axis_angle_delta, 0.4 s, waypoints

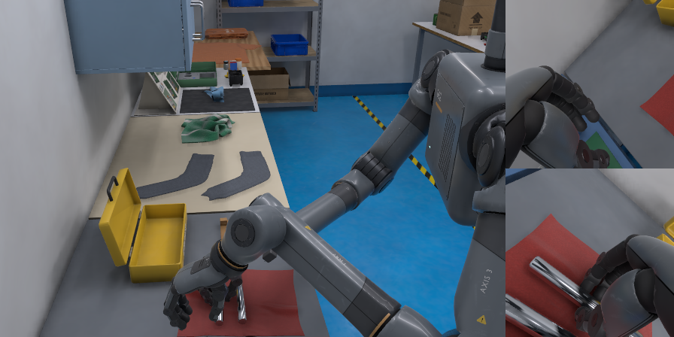R 550 49 776, -1 0 -100, 97 23 -1, 16, tips 17 35 121, 25 67 123, 6 68 123, -14 66 121. L 548 224 886, -1 -1 -100, -100 -2 1, 32, tips 17 -23 124, 26 -71 125, 6 -71 124, -15 -71 121. Base. Camera 351 889 1495, 13 -89 -43, -99 -14 -1

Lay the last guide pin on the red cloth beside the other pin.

right position: 0.0 -0.2 0.6; rotation: 0.08 0.76 0.64 0.1; gripper: 0.0; thumb: 0.1 0.6 -0.1; index: 0.0 -0.4 -0.1; middle: 0.0 -0.3 0.0; ring: 0.0 -0.3 -0.1
left position: 0.0 0.0 -0.1; gripper: 3.2; thumb: 0.0 0.0 0.0; index: 0.0 0.0 0.0; middle: 0.0 0.0 0.0; ring: 0.0 0.0 0.0
base: 0.0 0.0 0.0
